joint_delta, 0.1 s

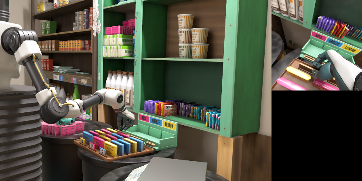R joints 8 30 101 35 -61 24, 508 -338 716, 7 34 -94, 98 -22 0, 12, tips 15 33 124, 24 60 125, 6 60 125, -10 40 66, -21 39 60. Torso joints 263. Base. Camera -635 -1417 1087, 75 65 -11, 66 -75 2

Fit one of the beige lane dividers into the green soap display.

R500495490499508492501t500500500i500500500m500500500r500500500l500500500 B500500500
